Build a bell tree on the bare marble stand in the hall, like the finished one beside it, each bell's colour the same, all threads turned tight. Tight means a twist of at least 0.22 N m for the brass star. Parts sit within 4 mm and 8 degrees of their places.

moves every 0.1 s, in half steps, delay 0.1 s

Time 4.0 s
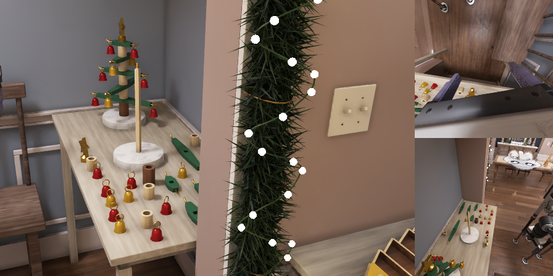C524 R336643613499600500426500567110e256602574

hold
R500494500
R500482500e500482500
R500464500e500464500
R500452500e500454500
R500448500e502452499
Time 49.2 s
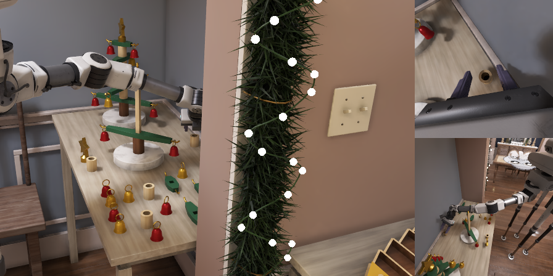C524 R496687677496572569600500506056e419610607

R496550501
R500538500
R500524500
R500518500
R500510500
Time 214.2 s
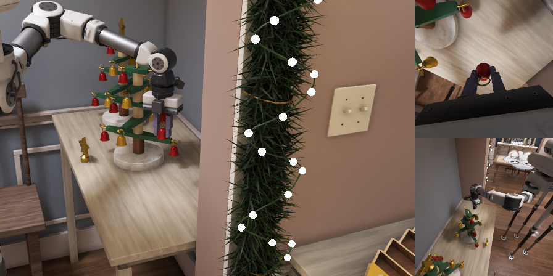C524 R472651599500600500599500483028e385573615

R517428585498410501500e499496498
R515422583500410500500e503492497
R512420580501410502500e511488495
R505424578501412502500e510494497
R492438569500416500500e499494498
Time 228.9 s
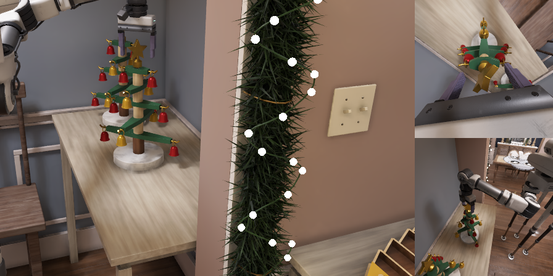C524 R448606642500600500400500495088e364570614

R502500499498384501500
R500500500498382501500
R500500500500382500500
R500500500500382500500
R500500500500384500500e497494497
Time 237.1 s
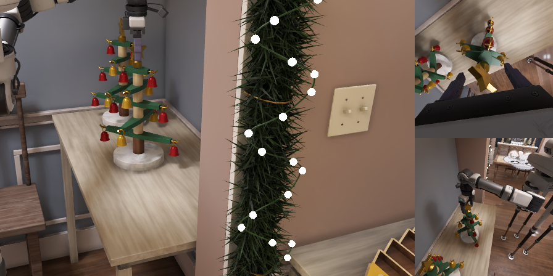C524 R448606642500600500545500411088e363563612

R500502500500382500500e499498498
R500500500500382500500e499504502
R500498500500382500500
R500500500498384501500e502500499
R500500500498384501500e500502500
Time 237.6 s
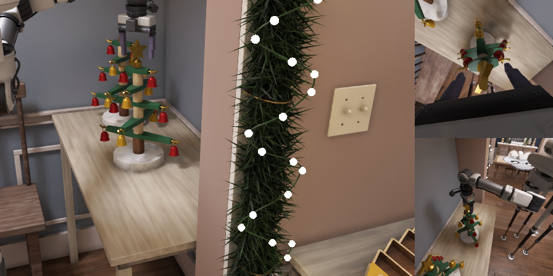C524 R448606642500600500599500487088e363563612

R500502500498382501500e500500500
R500500500500382500500e501502502
R500500500500382500500
R500500500498384501500e501504502
R500498500498386501462e502502501
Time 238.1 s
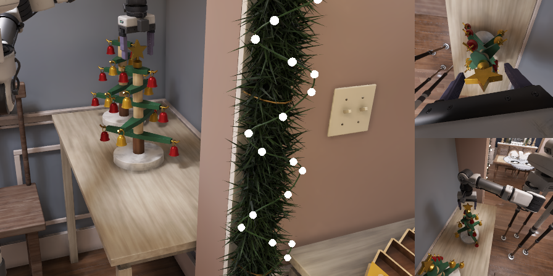C524 R448606642500600500559500581088e363563612

R500500500498404501500
R500500500501428502460
R500500500501460502500
R502500499500486500460
R500500500500498500460
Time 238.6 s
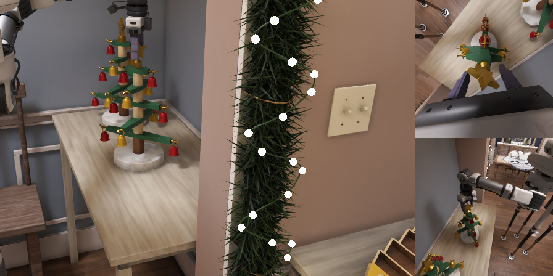C524 R448606642500600500507500600044e364561610

R500500500500502500460
R500500500500502500463
hold
hold
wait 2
R499500498500526500500
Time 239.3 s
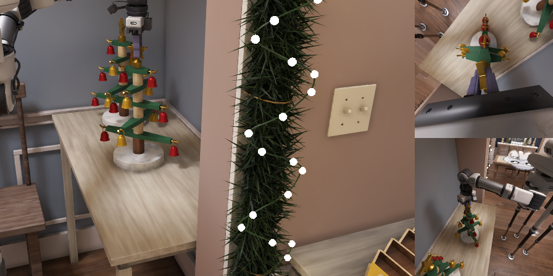C524 R448606642500600500508500600012e364561611

R499502498500554500500
R499502498500584500500
R500502500500604500500
R500502500500616500500
R500502500500618500500
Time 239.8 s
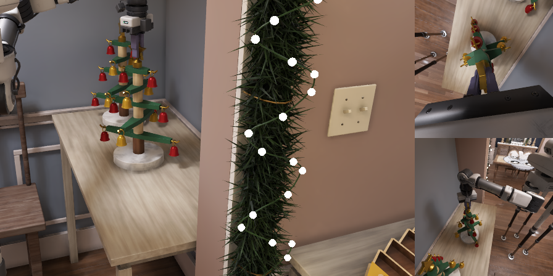C524 R448606642500600500568500573012e364566613

R500502500501616498500
R501502502501616498500
R501502502501616498500e502532512
R501502502501616498500
R502502501501616498500e499508502
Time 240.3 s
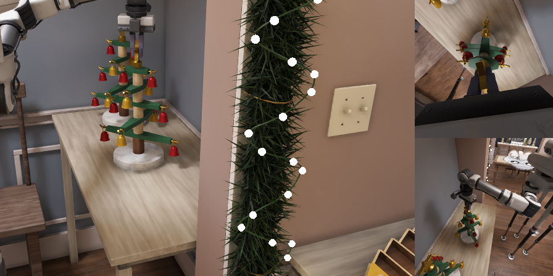C524 R447606642499600500597501476012e364573616

R502502501501616498500e498496499
R502502501501616498500
R502502501501616498500e498502501
R504502501499616498500e498496499
R504502501499616498500
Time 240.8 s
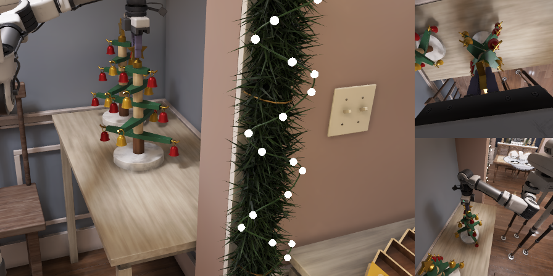C524 R447607642499600500526500403012e364572615

R504502501499616498500
R504502499499618498500e498498499
R504502499499618498500
R504502499499616498500
R503502497499616498500e498498499
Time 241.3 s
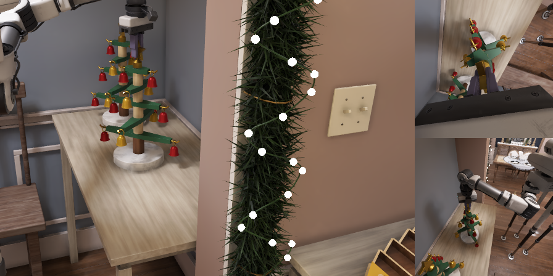C524 R447607642499600500428500431012e365574616

R503502497499616498500e497492497
R503502497499616498500
R503502497499616498500e498498499
R501502498499618498500
R501502496499614498500e499506502
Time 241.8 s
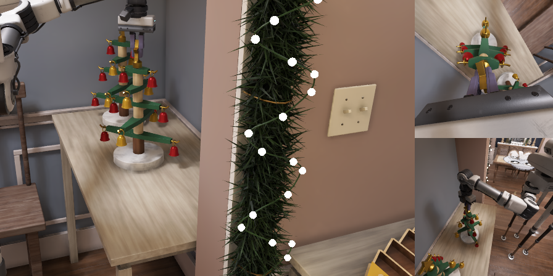C524 R448607642499600500404499529012e365573616

R501502498499596498500
R499502498499572498533
R499502498499540498500
hold
R499502498
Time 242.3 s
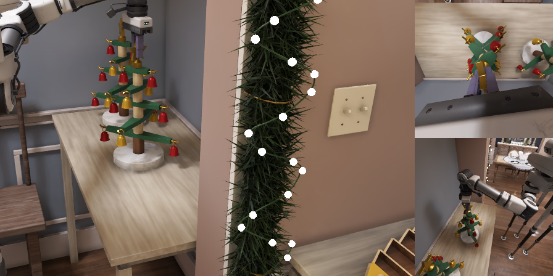C524 R448607642499600500442500581021e365575616

hold
hold
hold
hold
R500500500500480500540
R500500500500458500540
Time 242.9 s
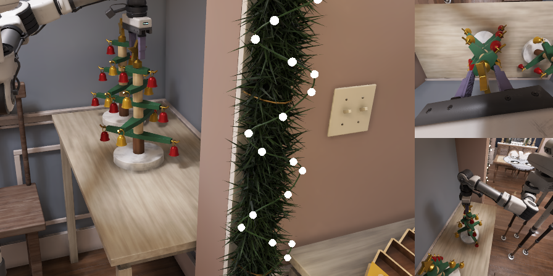C524 R448607642500600500441500580045e365575616

R500498500500426500540
R500498500500398500540
R500500500498386501531
R500500500498384501500
R502500499500382500500
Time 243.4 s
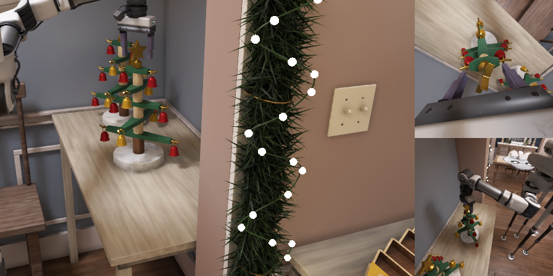C524 R448607642500600500400500501088e364570615

R499498498500382500500
R500500500498382501500
R500500500498382501500
R502500499500384500500
R500500500500384500500e499492496
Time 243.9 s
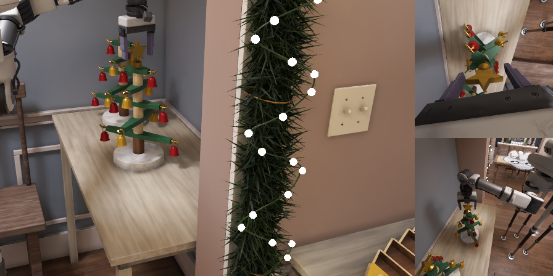C524 R448607642500600500452500412088e363563612

R500500500500382500500
R500500500498382501500e499508502
R500498500500382500500
R500500500500384500500e499508504
R500500500500384500500
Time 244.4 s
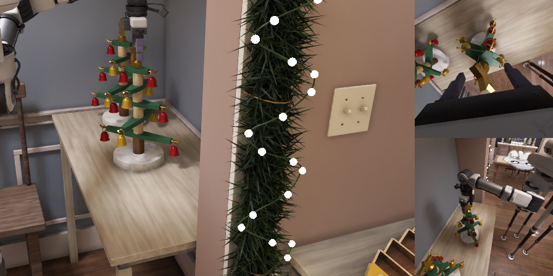C524 R448607642500600500545500411088e363563612

R500502500498382501500e499498498
R500500500500382500500e500502500
R500500500500382500500
R500500500500382500500e499506502
R500500500498384501500
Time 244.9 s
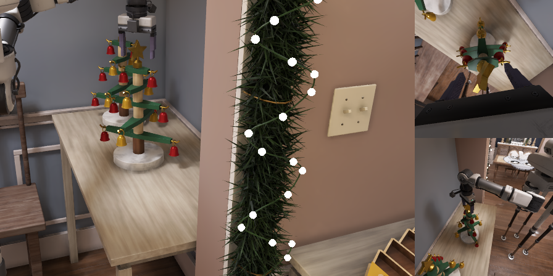C524 R448607642500600500600500498088e363563612

R500502500498384501500e501508504
R500498500500382500500e498502501
R500500500500382500500
R500500500500386500462
R500500500498404501500e500500500
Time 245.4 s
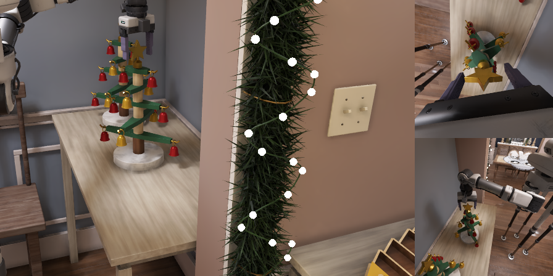C524 R448607642500600500540500591088e363561611

R500500500498428501460
R501502502500460500500
R500500500500486500460
R499498498500498500460
R500500500500502500460
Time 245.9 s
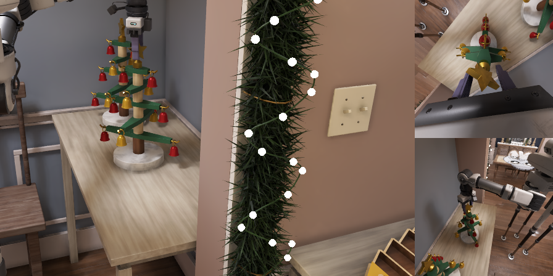C524 R448607642500600500507500600038e363561611

R499500498500502500468e501508504
R499500498e501508504
hold
hold
hold
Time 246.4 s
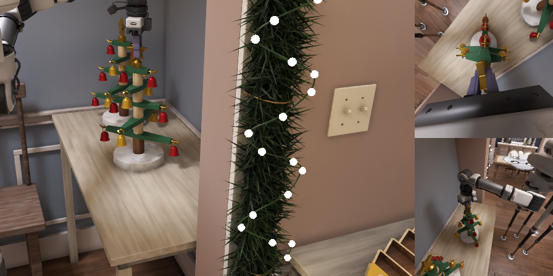C524 R448607642500600500508500600012e363562611

hold
R499500498500526500500
R499500498500556500500
R499500498500584500500
R500500500500604500500
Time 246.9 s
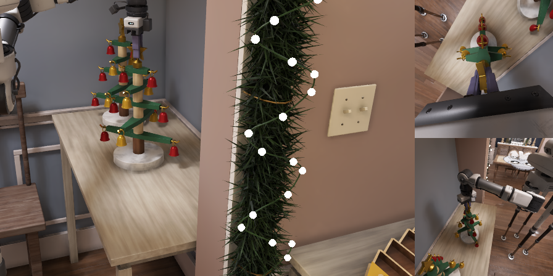C524 R448607642500600500542500591012e363565612

R500502500500614500500
R500502500502616499500
R500502500502616499500
R501502502502618499500
R501502502501618498500
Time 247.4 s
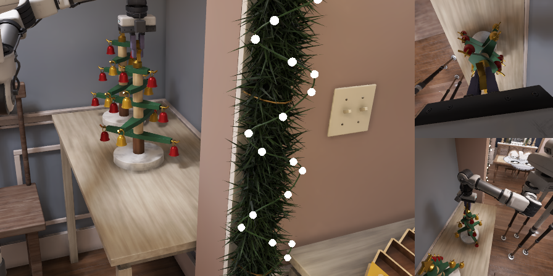C524 R447607642499600500598501518012e364571615

R501502502501616498500
R502502501501616498500e498502501
R502502501501616498500
R502502501501616498500
R502502501501616498500e498494499
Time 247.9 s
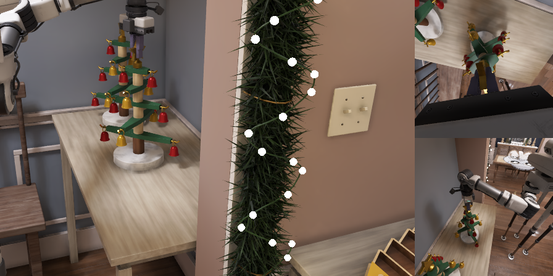C524 R447607642499600500563501422012e365574616

R504502501501616498500
R504502501501618498500
R504502499499618498500e498500499
R504502499499616498500e497492497
R504502499499616498500
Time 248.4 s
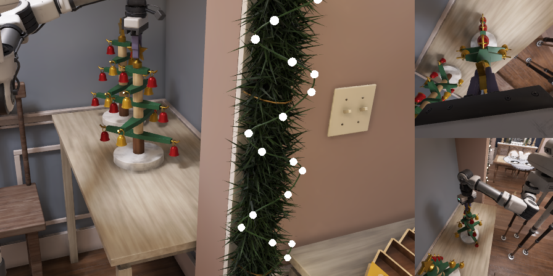C524 R447607642499600500462500407012e364573615

R504502499499618498500e498502501
R503502497499618498500e498494499
R503502497499616498500
R503502497499616498500e498504501
R503502497499618498500e495496497
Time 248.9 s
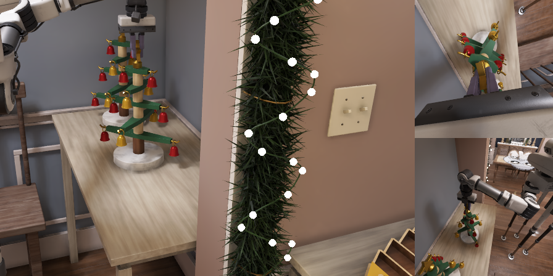C524 R447607642499600500400499499012e364573616

R501502498499618498500
R501502498499614498500
R501502498499594498500
R499502498499572498533
R499502498499540498500
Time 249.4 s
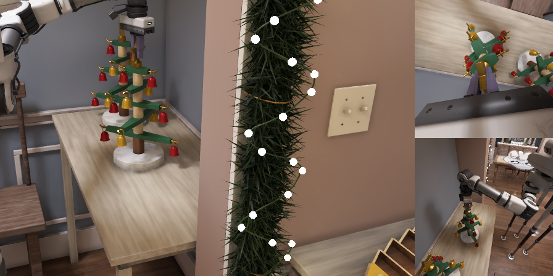C524 R448607642499600500438499578012e365575617

R499502498499514498500
hold
hold
hold
hold
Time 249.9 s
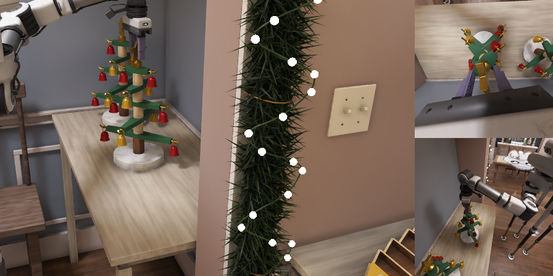C524 R448607642500600500443500582045e365576617

hold
R500500500500480500540
R500498500500456500540
R500498500500426500540
R500498500498400501537
R500500500498386501500
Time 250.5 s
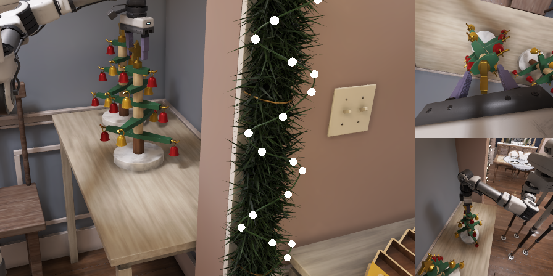C524 R448607642500600500415500553073e364574616

R500500500498382501500
R499500498498382501500
R502500499500382500500
R500500500500384500500e498468488
R500500500498384501500
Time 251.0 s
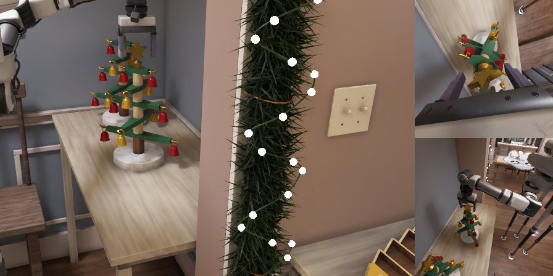C524 R448607642500600500419500442088e363567613

R500498500498382501500
R500500500500382500500e499492496
R500500500500382500500
R500500500498384501500e498502501
R500498500500384500500e501504502
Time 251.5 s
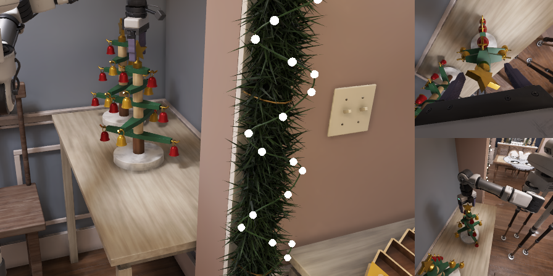C524 R448607642500600500513500401088e363563612

R502502499500382500500
R500502500500382500500e500500500
R500498500498382501500
R500500500498384501500e499506502
R500500500500384500500e499504502
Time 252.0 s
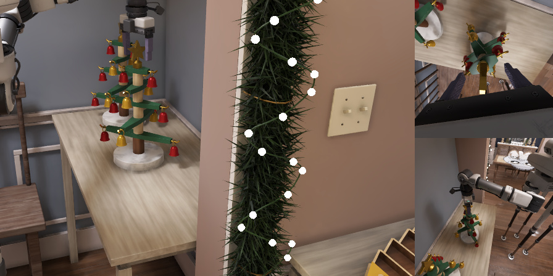C524 R448607642500600500594500465088e363563612

R500502500500382500500e499504502
R500500500500382500500e500502500
R500500500498382501500
R500500500498382501500e500500500
R500498500498384501500e500500500
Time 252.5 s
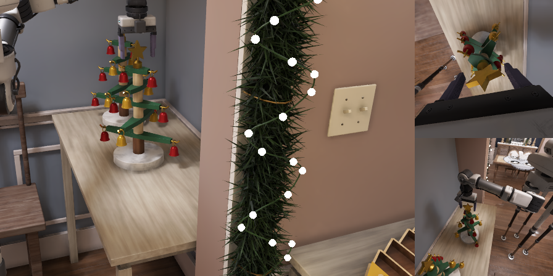C524 R448607642500600500582500558088e363563612

R499500498500388500462
R500500500500404500500
R500500500500428500460
R500500500498460501500
hold
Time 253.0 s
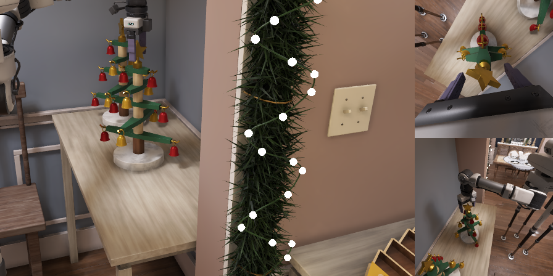C524 R448607642500600500510500599075e363559610

R500500500500498500460
R500500500500500500460
R500500500500500500460
R499500498500500500468
R499500498
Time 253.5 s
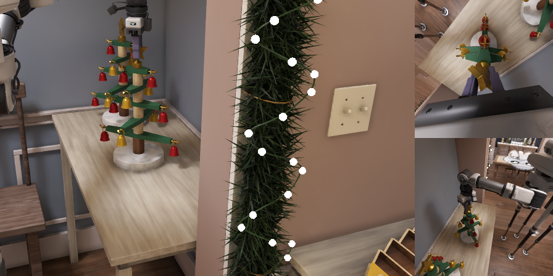C524 R448607642500600500509500600012e363559610

hold
hold
hold
hold
R499500498500526500500
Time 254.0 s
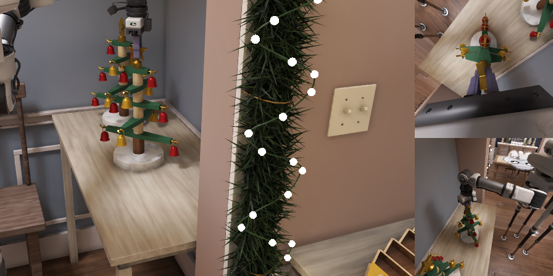C524 R448607642500600500510500599012e363559610

R499502498500556500500
R499504498500586500500
R500504500500606500500e499536517
R500506500502614499500
R500508500502616499500
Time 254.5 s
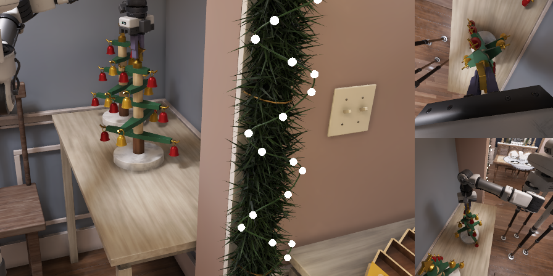C524 R448607642500600500576500565012e363565613

R500508500502618499500
R501508502502618499500
R501508502501618498500
R501508502501616498500
R502508501501616498500
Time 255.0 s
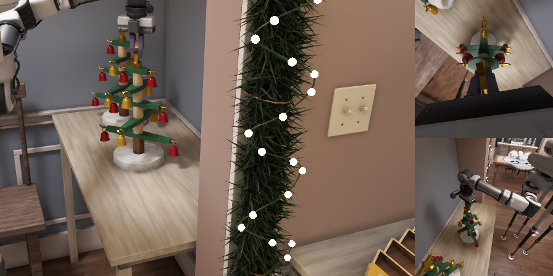C524 R447607642499600500590501456012e364572615

R502508501501618498500e499514504
R502508501501618498500e496504501
R502508501501618498500e497508503
R502508501499620498500e496506501
R504508501499616498500e498498499
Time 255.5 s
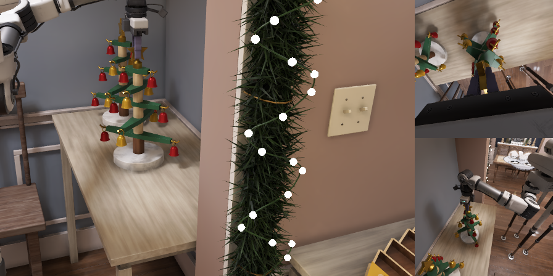C524 R447607642499600500515500401012e364573616

R504508499499598498500e498502501
R504508499499574498500
R504508499499542498500
R504508499499518498500
hold
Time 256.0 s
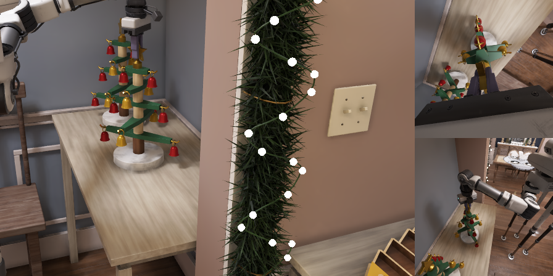C524 R447607642500600500463500407012e364573616

hold
R504504499499504498528
R504502499
R504500499
hold
R500500500
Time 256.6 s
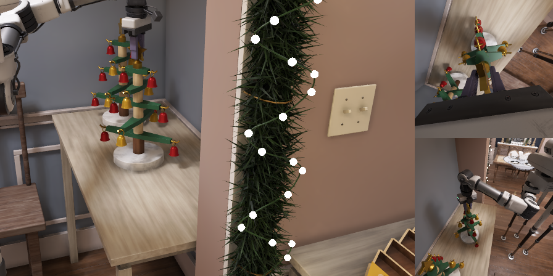C524 R448607642500600500461500408040e364573616

R498500501500500500500
hold
hold
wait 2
R500486500500500500540
R500468500
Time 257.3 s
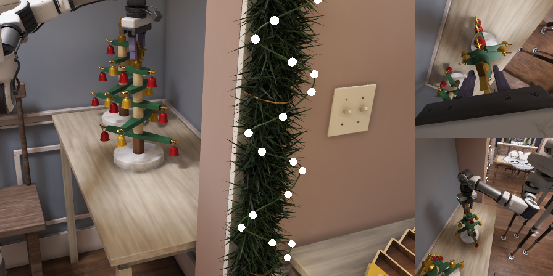C524 R447606642500600500461500408040e364573616

R497442497
R492426494
R479434485
R461452474
R435476459
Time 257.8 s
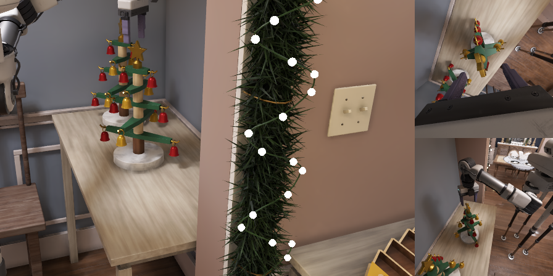C524 R443591639500600500461500408080e363565613

R415494446
R402508439
R402516438
R412520443e401494457
R425518452e415486453
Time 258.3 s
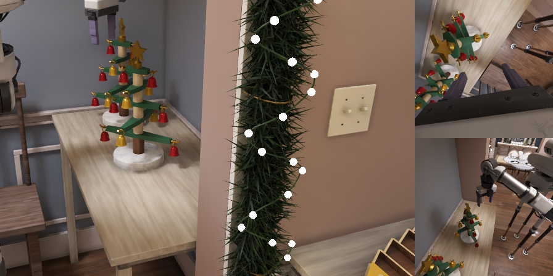C524 R420593624501600500461501408080e336566605

R440514462
R456512471
R477508486
R493502496
hold
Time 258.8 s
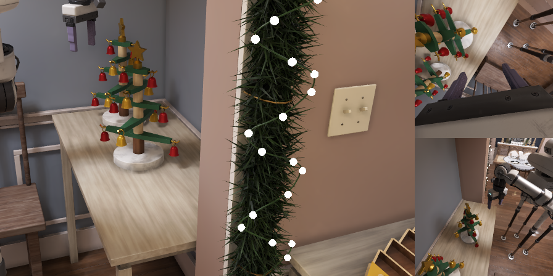C524 R410595617500600500461500408080e326567600

R500500500
hold
hold
hold
hold
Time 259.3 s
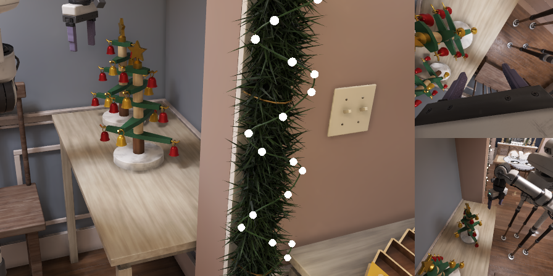C524 R410595617500600500461500408080e326567600

hold
hold
hold
hold
hold
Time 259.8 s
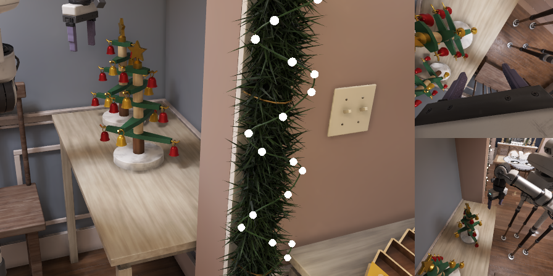C524 R410595617500600500461500408080e326567600

done
